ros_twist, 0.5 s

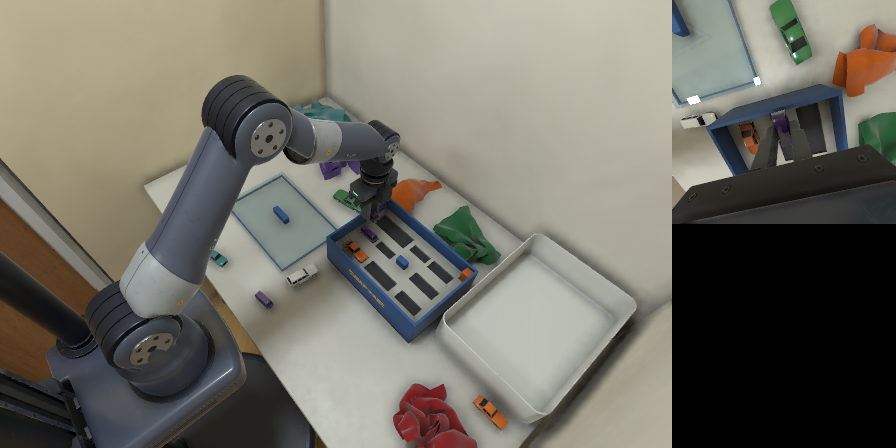R 601 27 929, -1 0 -100, 100 2 -1, 20. Base. Camera 150 -399 1690, 38 47 -80, 78 -63 -1

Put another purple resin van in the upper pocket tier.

twist: {linear: {x: 0.067, y: -0.212, z: -0.040}, angular: {x: 0.01, y: -0.01, z: -0.03}}
gripper: {position: 0.000}
cmd_vel: {linear: {x: 0.000, y: 0.000}, angular: {z: 0.000}}
